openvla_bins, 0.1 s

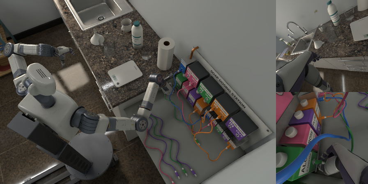R 274 -38 1539, 53 -21 82, 37 93 0, 3, tips 13 33 124, 16 57 126, 7 45 63, -10 43 56, -22 41 51. L -482 -224 1424, 4 50 87, -46 78 -42, 96, tips 15 12 123, 21 -106 124, 4 -106 125, -13 -107 122, -28 -104 102. Base. Camera 1375, -4 -50 -87

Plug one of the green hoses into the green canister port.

129 128 128 128 128 128 0 128 128 128 128 128 128 128 128 128 128 128 128 128 128 128 128 128 128 128 128 128 255 128 128 128 128 128 128 128 128 128 128 128 128 128 128 128 128 128 128
